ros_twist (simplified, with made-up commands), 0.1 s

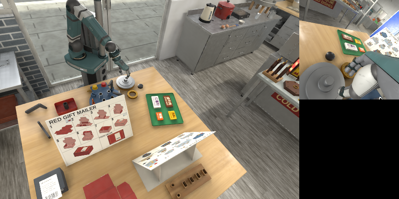R 123 502 118, -1 0 -100, 17 98 0, 40, tips 15 19 124, 24 74 125, 6 75 126. Base. Camera 980 984 1007, -63 -17 -76, -41 90 13

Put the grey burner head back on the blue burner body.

twist: {linear: {x: -0.069, y: 0.009, z: -0.080}, angular: {x: -0.09, y: -0.03, z: 0.28}}
gripper: {position: 0.040}
thumb: {thumb_x: 0.000, thumb_y: 0.000, thumb_z: 0.000}
index: {index_x: 0.000, index_y: 0.000, index_z: 0.000}
middle: {middle_x: 0.000, middle_y: 0.000, middle_z: 0.000}
cmd_vel: {linear: {x: 0.000, y: 0.000}, angular: {z: 0.00}}
